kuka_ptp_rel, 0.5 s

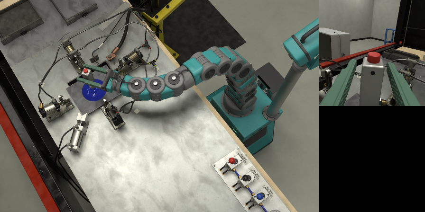R joints -2 5 6 19 -103 18 -89, 691 -302 1016, 60 -80 -2, -80 -60 0, 52. Torso joints 197. Camera 802 502 2370, -19 -35 -92, -83 56 -4

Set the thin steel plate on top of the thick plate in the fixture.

PTP_REL {A1 0.06, A2 -0.01, A3 -0.01, A4 0.01, A5 -0.01, A6 -0.02, A7 0.01}
GRIP(80.0)
